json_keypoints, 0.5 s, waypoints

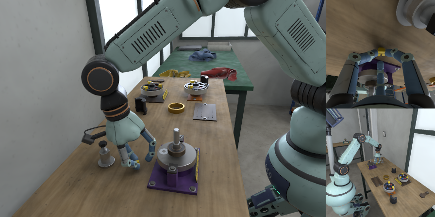R 472 93 26, -22 -5 -97, -24 -97 10, 24, tips 0 -15 147, 16 11 147, -23 13 147. Base. Camera 388 514 388, 3 -90 -44, -100 -1 -3
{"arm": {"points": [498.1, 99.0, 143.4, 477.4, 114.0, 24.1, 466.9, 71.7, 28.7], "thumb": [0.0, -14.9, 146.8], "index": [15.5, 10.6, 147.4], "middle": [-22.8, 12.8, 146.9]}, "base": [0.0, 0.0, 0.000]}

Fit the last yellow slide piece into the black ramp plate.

{"arm": {"points": [490.2, 83.4, 182.8, 467.8, 91.7, 64.3, 460.4, 63.4, 67.4], "thumb": [0.0, -10.9, 145.0], "index": [11.7, 2.8, 144.7], "middle": [-22.7, 12.7, 146.9]}, "base": [-0.1, -0.2, 0.000]}
